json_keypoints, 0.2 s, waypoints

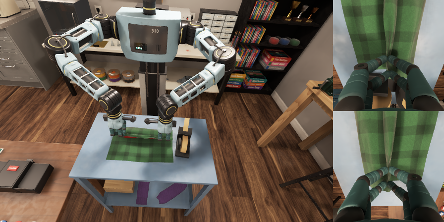R 494 -103 65, 0 0 -100, 100 0 0, 0, tips 18 -7 131, 19 8 132, -19 4 131, -19 -11 131. L 501 116 65, 0 0 -100, -100 1 0, 0, tips 19 6 132, 19 -9 131, -19 -2 128, -19 7 129. Base. Camera 921 107 696, -69 2 -73, -4 100 6
{"right": {"points": [494.6, -103.6, 184.7, 484.4, -103.1, 64.7, 504.4, -103.1, 64.7], "thumb": [18.3, -6.6, 131.4], "index": [18.6, 7.6, 131.8], "middle": [-18.6, 3.9, 131.4], "ring": [-18.6, -11.3, 131.0]}, "left": {"points": [501.3, 116.4, 185.1, 490.8, 116.2, 65.2, 510.8, 116.1, 65.1], "thumb": [18.5, 5.8, 131.6], "index": [18.6, -9.4, 131.5], "middle": [-18.6, -2.1, 128.3], "ring": [-18.6, 7.2, 129.0]}, "base": [0.0, 0.0, 0.000]}

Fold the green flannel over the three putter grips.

{"right": {"points": [494.8, -103.6, 184.6, 484.6, -103.1, 64.7, 504.6, -103.1, 64.6], "thumb": [18.3, -13.1, 129.4], "index": [18.6, 10.1, 127.8], "middle": [-18.6, 10.0, 128.3], "ring": [-18.6, -10.8, 128.0]}, "left": {"points": [501.4, 116.4, 184.9, 490.9, 116.3, 64.9, 510.9, 116.2, 64.9], "thumb": [18.5, 12.8, 129.1], "index": [18.6, -10.4, 127.5], "middle": [-18.6, -10.6, 127.8], "ring": [-18.6, 11.7, 127.5]}, "base": [-0.2, 0.1, 0.000]}
